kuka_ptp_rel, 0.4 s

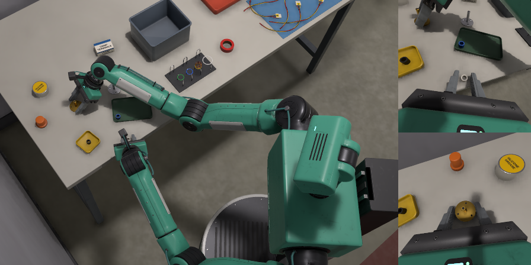R joints 49 14 15 54 29 -80 127, 832 -408 16, 54 35 -77, 55 -84 0, 49. L joints 49 -8 -58 70 -129 56 -18, 620 -279 20, 21 -72 -67, -96 -27 0, 27. Torso joints 633. Camera 450 397 1596, -5 -42 -91, -100 -4 8

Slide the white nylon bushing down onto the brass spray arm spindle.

R: PTP_REL {A1 2.07, A2 2.06, A3 -1.89, A4 3.51, A5 4.89, A6 -9.26, A7 -3.51}
R: GRIP(39.0)
L: PTP_REL {A1 0.03, A2 0.03, A3 -0.01, A4 0.17, A5 -0.03, A6 0.20, A7 0.18}
L: GRIP(0.3)
